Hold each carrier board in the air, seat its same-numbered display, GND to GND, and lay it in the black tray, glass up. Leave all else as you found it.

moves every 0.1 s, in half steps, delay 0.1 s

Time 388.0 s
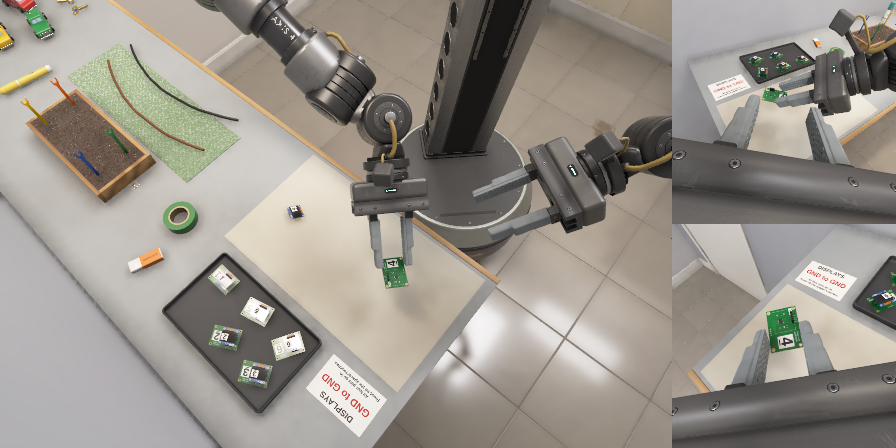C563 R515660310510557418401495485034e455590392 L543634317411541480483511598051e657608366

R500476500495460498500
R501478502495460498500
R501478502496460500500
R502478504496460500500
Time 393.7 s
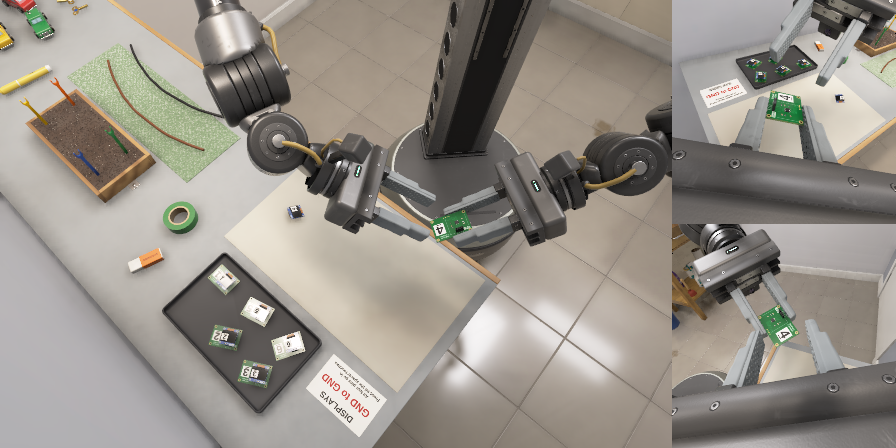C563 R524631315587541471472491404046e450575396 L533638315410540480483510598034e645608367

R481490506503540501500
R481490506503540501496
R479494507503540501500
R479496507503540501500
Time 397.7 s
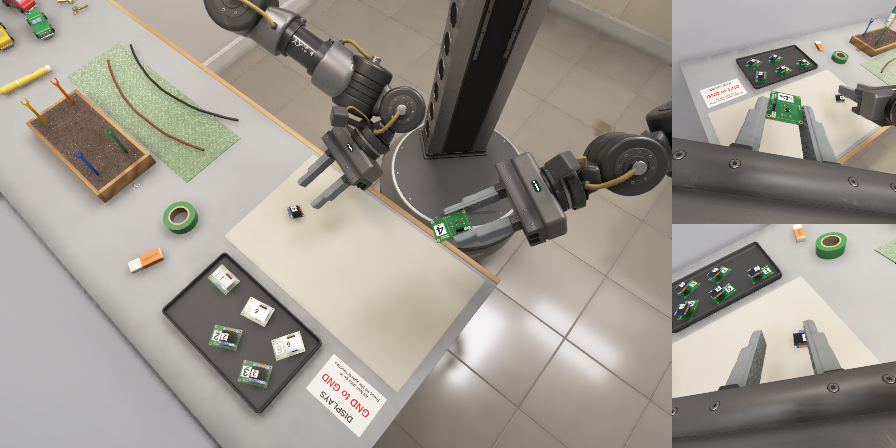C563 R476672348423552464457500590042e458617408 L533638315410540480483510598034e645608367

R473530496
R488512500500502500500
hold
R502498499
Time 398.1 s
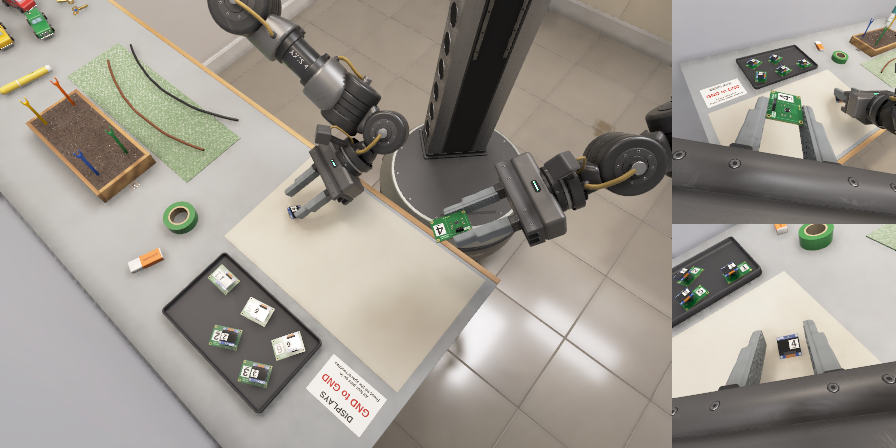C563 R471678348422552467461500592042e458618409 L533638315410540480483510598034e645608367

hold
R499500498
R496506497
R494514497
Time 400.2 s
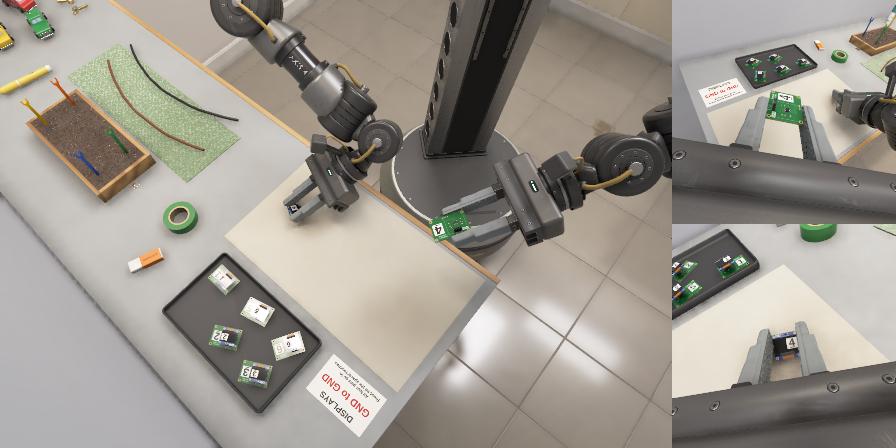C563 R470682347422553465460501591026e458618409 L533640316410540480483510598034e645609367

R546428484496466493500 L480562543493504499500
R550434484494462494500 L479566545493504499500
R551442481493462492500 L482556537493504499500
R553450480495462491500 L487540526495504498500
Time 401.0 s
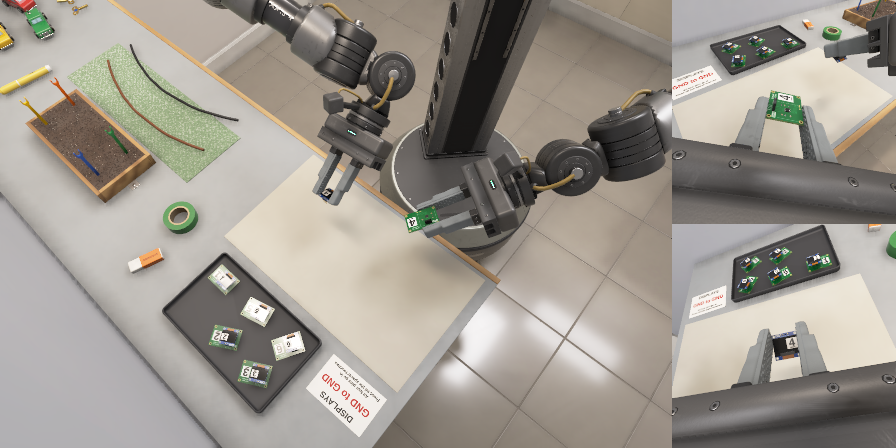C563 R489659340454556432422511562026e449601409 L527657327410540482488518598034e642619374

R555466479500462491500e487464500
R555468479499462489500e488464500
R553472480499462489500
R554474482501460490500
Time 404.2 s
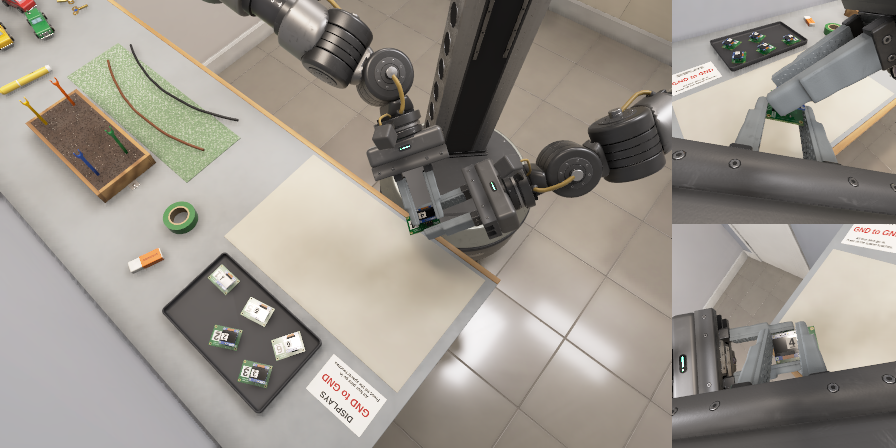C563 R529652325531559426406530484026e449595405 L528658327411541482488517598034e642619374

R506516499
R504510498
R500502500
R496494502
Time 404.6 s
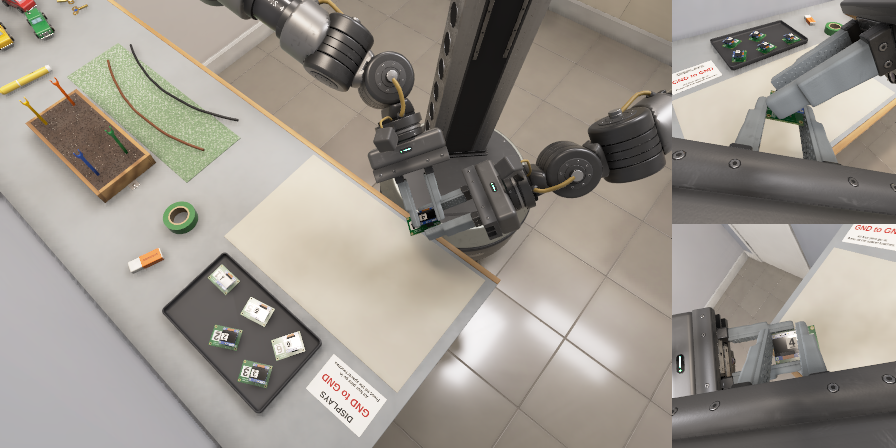C563 R529653325531559426406530484026e449597404 L528658327411541482488517598034e642619374

R496492502
R498494501
hold
hold
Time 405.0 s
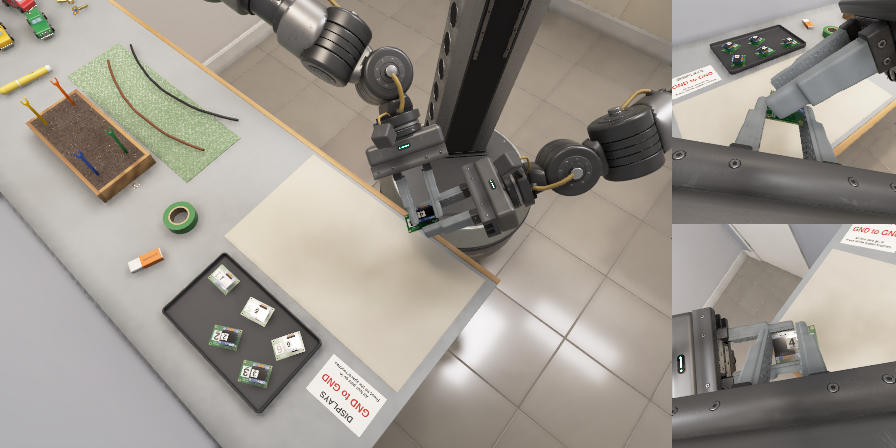C563 R528651325531560426406529484026e449595405 L527657327410540482488518598034e642619374

hold
L501500502500500500514
hold
hold
hold
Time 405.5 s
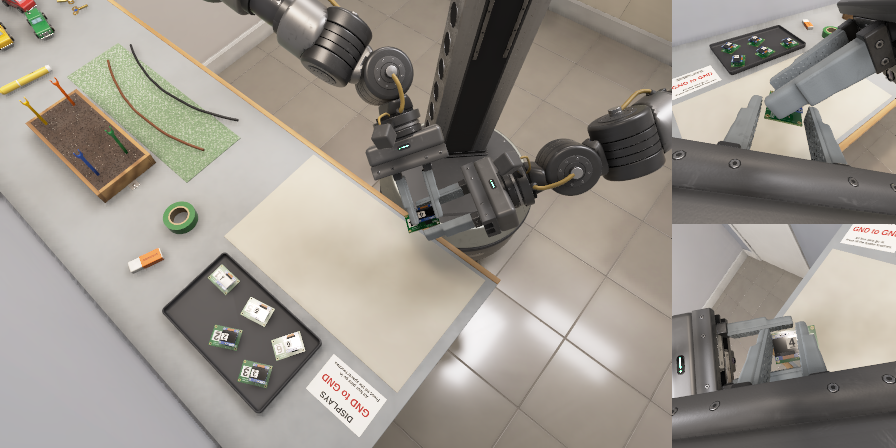C563 R528651325531560426406529484026e449595405 L527657327410540482488518598048e642619374

R495492503
R485480506501502502500
R459472504502508504500 L504498500
R427472496503516505500 L510496501
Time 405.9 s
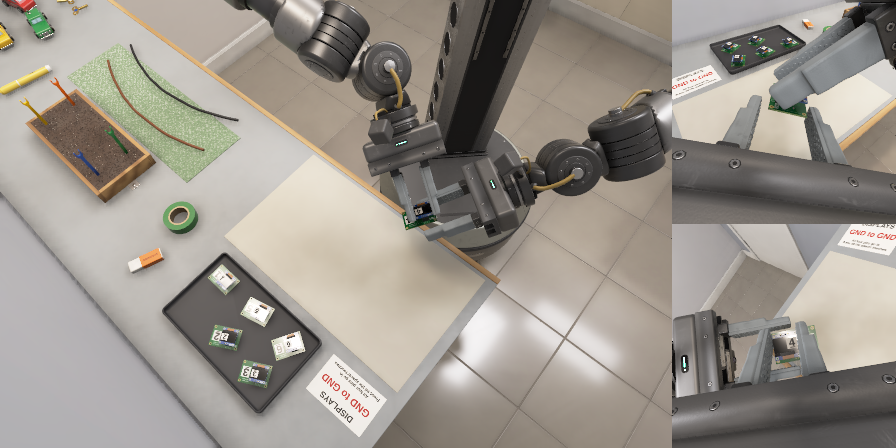C563 R526649326530560426405529486026e448594405 L527657327410540482488517598048e642619374

R402482487504520507500 L518492504
R391494480503524510500 L526488506
R387506473506528511500e488472516 L531488506e537512501
R388514470506528511500 L525490504
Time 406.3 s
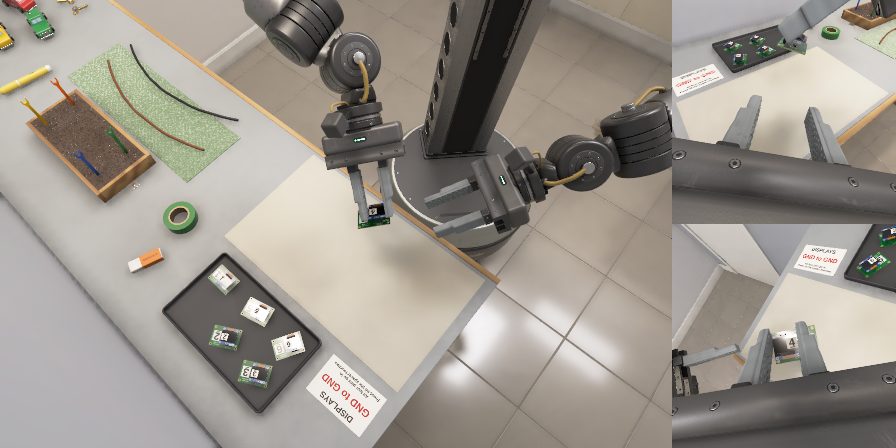C563 R506646323515563424403524501026e444587411 L531655328410540482488518598048e646619373

R389518467507528510500 L515494503
R391524468507528510500 L505496502
R392528465507528510500
R392530465507528510500
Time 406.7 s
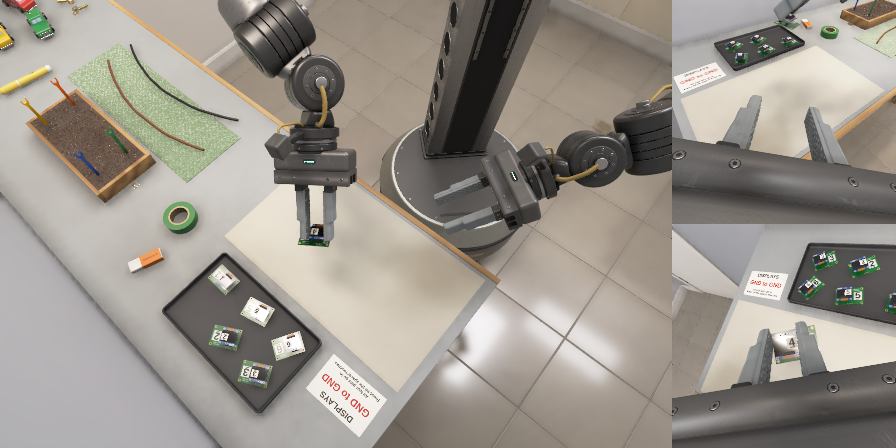C563 R483650316496568426404517521026e443584412 L534654329410540482488518598048e650621373

R397532465509528509500
R399534466509528509500
R399536466509528509500
R399538466508528507500
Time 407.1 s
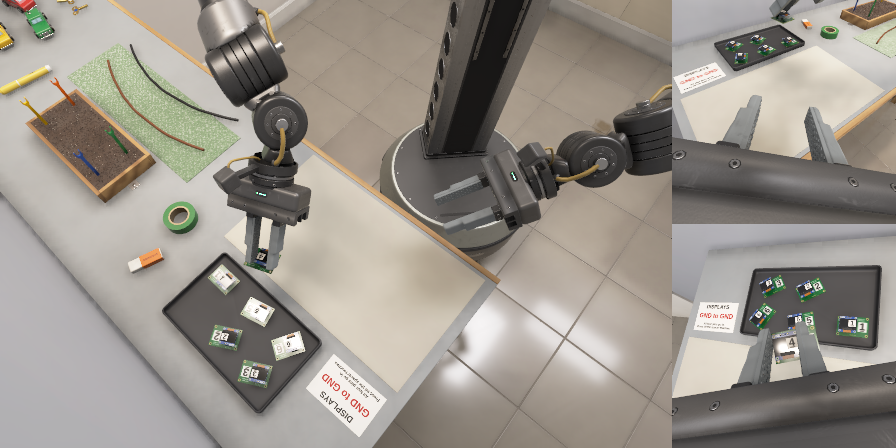C563 R462657309478571433409510540026e445586408 L534654329410540482488518598048e650621373

R401542465510528506500e527516453
R405544463510528506500
R409548463510526506500
R417554468510524506500
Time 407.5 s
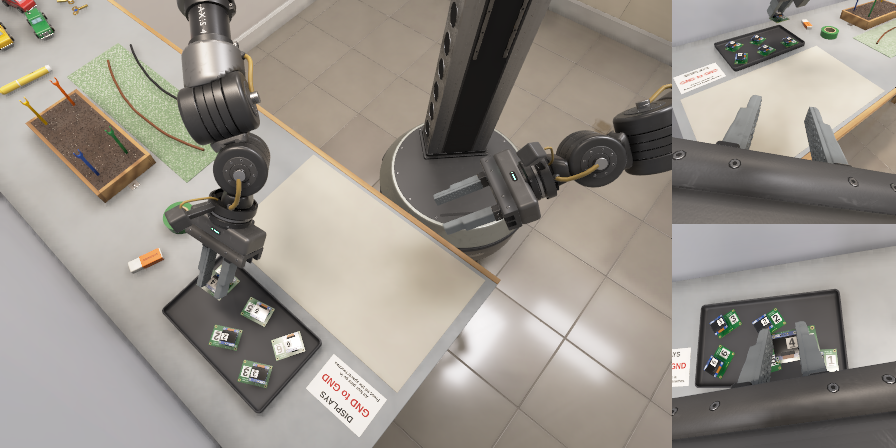C563 R441666301464575444418503558026e450590399 L534654329410540482488518598048e650620373

R431552474507520505500
R456544483504514503500
R480530493
hold
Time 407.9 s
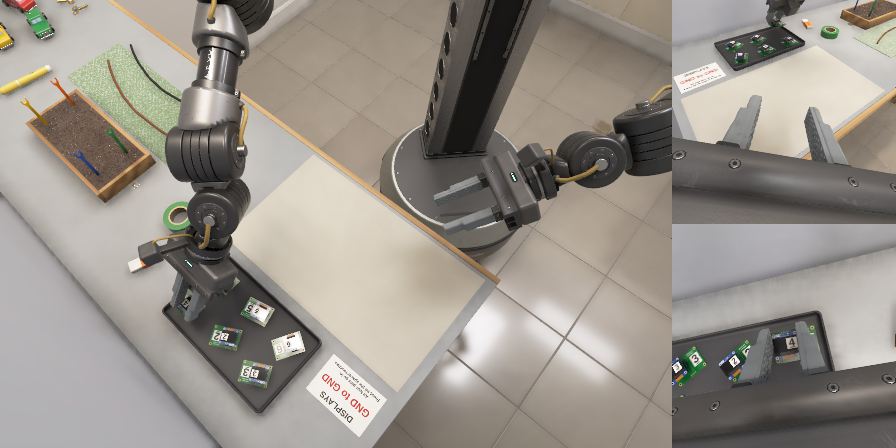C563 R429676297456576453426499567026e460596388 L534654328410540482488517598048e650620373

R500502500
hold
R500500500
R500502500
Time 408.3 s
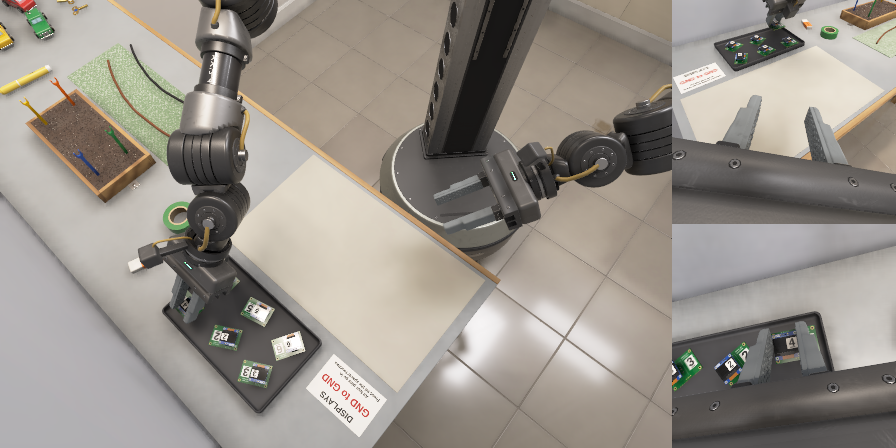C563 R428677297456576453426499567026e461597387 L534654329410540482488518598048e650620373

R500508500
R500516500
R502522499
R502524499
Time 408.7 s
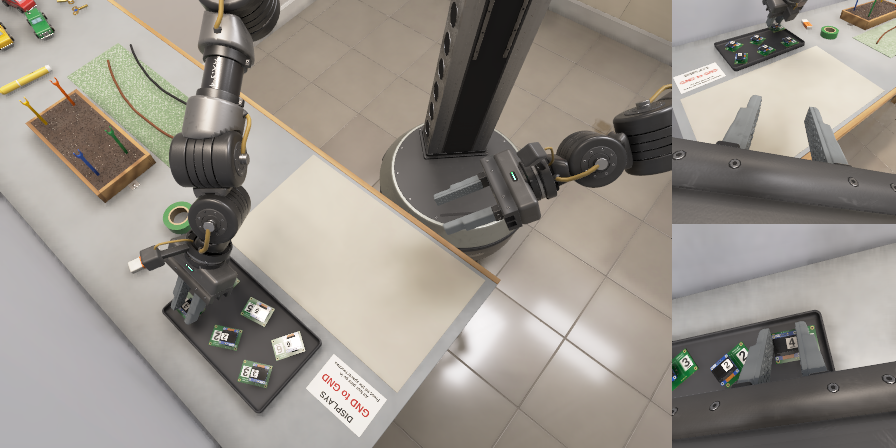C563 R428679297456576453426499567026e462598387 L534654329410540482488518598048e650620373

R503520501
R501512502501500502512
R501506502
hold
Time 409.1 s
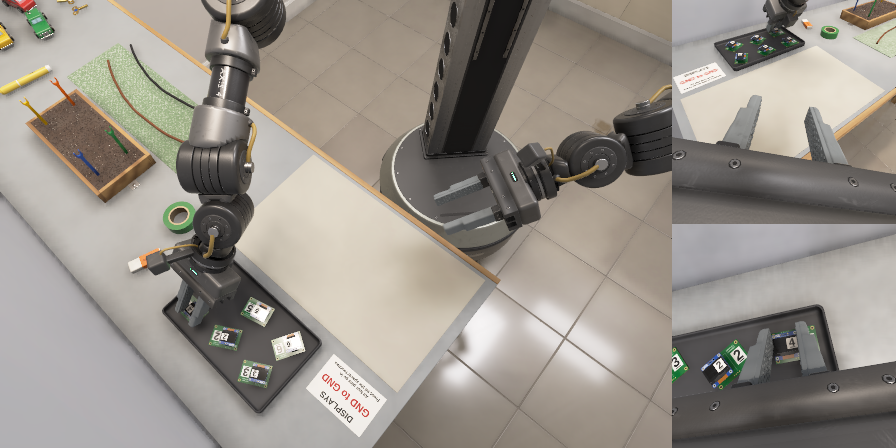C563 R428683297455576453426498567037e464601386 L534654329410540482488518598048e650620373

R500500500
hold
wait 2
R501486502
R504470503
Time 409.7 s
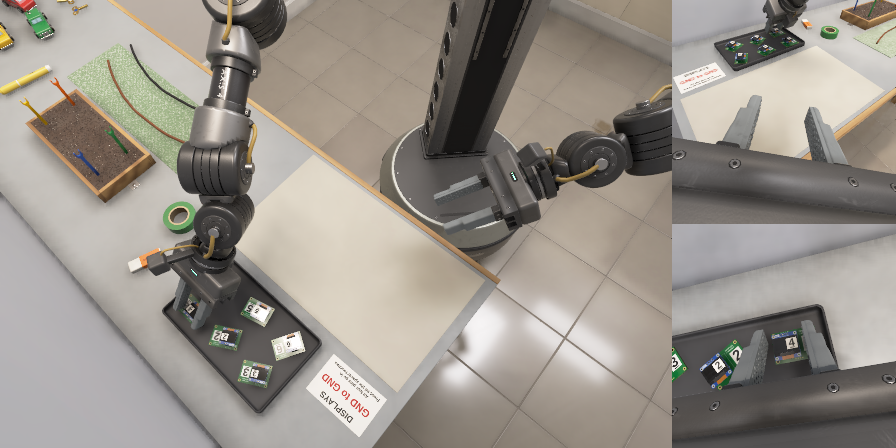C563 R428683297455576453426498567038e463601386 L534654329410540482488518598048e650620373

R509444509
R516426516
R522418524
R528424530
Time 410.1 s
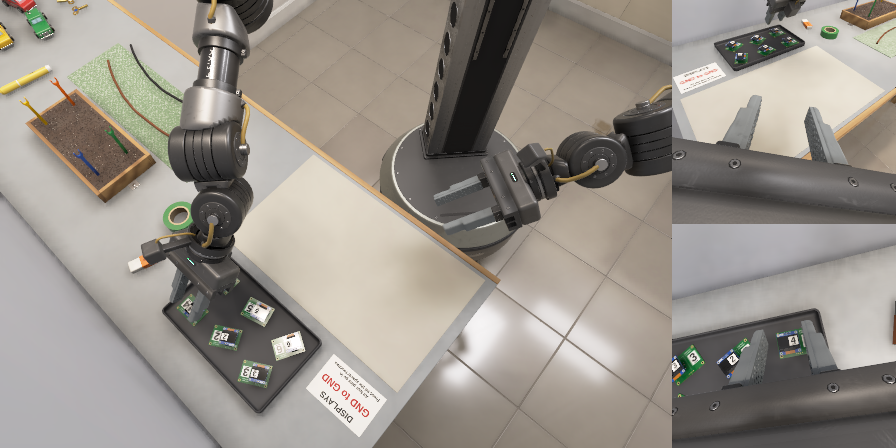C563 R430673298455576453426498567038e458595390 L534654329410540482488517598048e650620373

R524442528
R518466520
R509484509
hold
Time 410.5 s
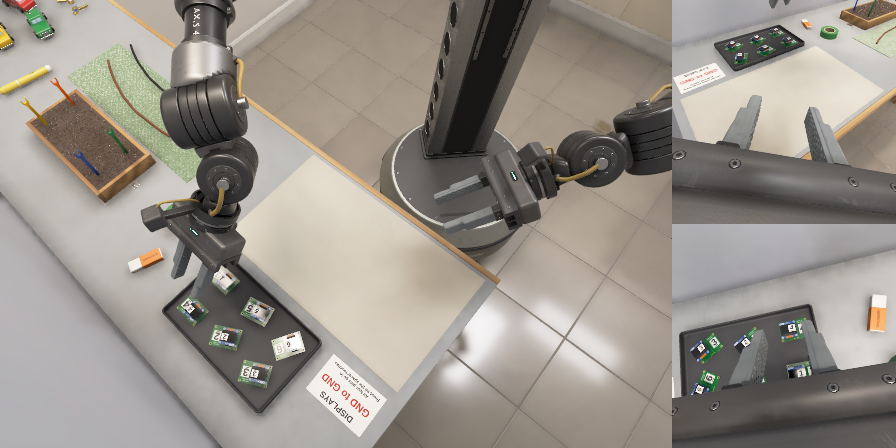C563 R435661304455576453426498567038e452589396 L534654329410540482488518598048e650620373

hold
hold
hold
hold
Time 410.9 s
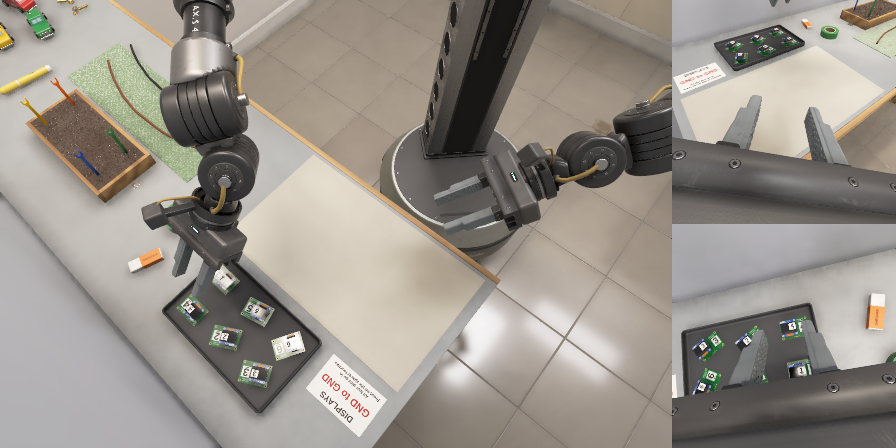C563 R435661304455576453426498567038e452589396 L534654329410540482488518598048e650620373

hold
hold
hold
hold
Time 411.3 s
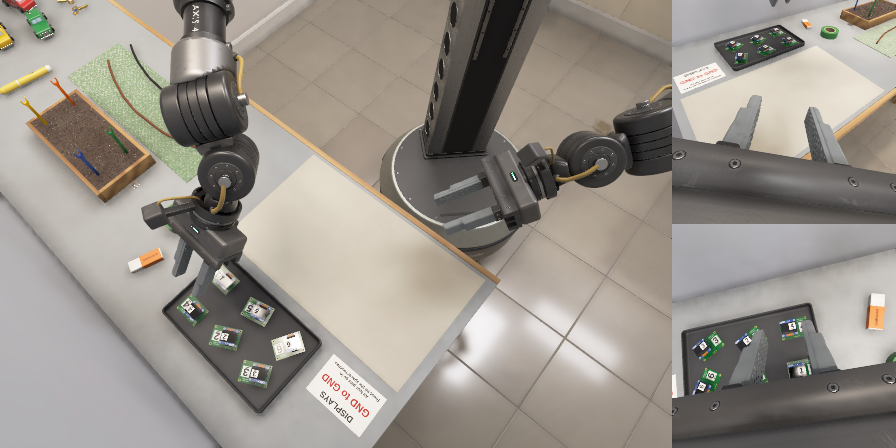C563 R435661304455576453426498567038e452589396 L534654329410540482488518598048e650620373

hold
hold
hold
hold
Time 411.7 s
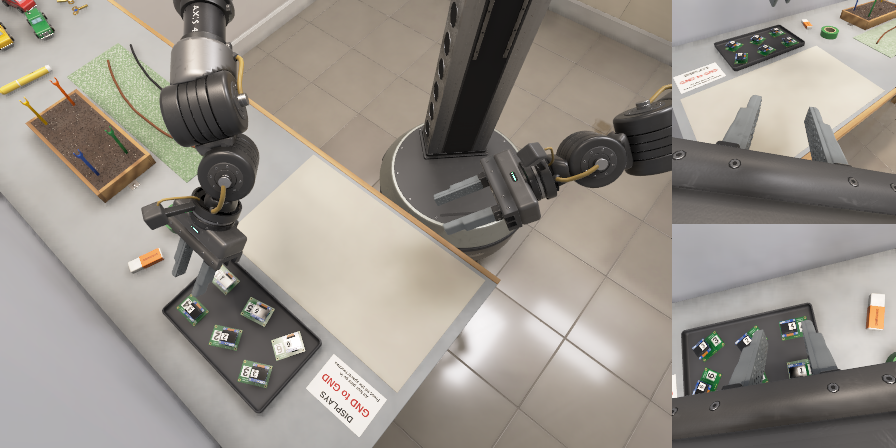C563 R435661304455576453426498567038e452589396 L534654329410540482488518598048e650620373

done
